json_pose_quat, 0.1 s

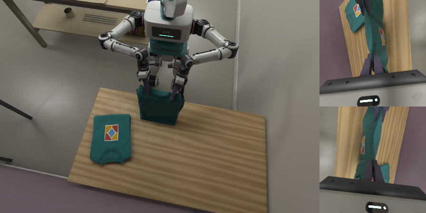R 586 -51 267, 52 20 -83, 85 -2 53, 5. L 589 109 266, 53 -22 -82, -84 1 -55, 8. Base. Camera 1128 121 1384, -38 -7 -92, -17 99 0
{"right": {"position": [0.586, -0.051, 0.267], "rotation": [0.127, 0.662, 0.690, 0.263], "gripper": 0.005}, "left": {"position": [0.589, 0.109, 0.266], "rotation": [0.127, -0.647, 0.701, -0.273], "gripper": 0.008}, "base": [0.000, 0.000, 0.000]}

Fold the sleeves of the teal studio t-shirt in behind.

{"right": {"position": [0.592, -0.051, 0.290], "rotation": [0.111, 0.668, 0.692, 0.250], "gripper": 0.002}, "left": {"position": [0.595, 0.109, 0.289], "rotation": [0.113, -0.652, 0.704, -0.258]}}
